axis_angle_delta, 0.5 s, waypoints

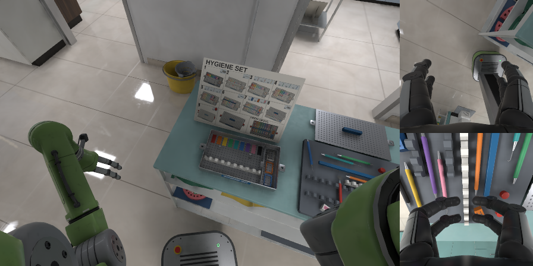R 232 -753 940, -1 0 -100, 92 -40 0, 19, tips 18 -17 130, 18 18 130, -18 18 130, -18 -18 131. L 381 334 988, 0 0 -100, 0 -100 0, 126, tips 18 74 147, 18 -74 147, -18 -74 147, -18 74 147. Base. Head -6 57. Camera 102 -8 1642, 54 -5 -84, -10 -100 0

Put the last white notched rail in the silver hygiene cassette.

right position: -0.2 0.1 -5.6; rotation: 0.58 -0.81 0.08 0.4; gripper: 1.9; thumb: 0.0 0.0 0.0; index: 0.0 -0.1 0.0; middle: 0.0 -0.1 0.0; ring: 0.0 0.0 -0.1
left position: 0.0 0.0 0.0
base: 0.0 0.0 0.0
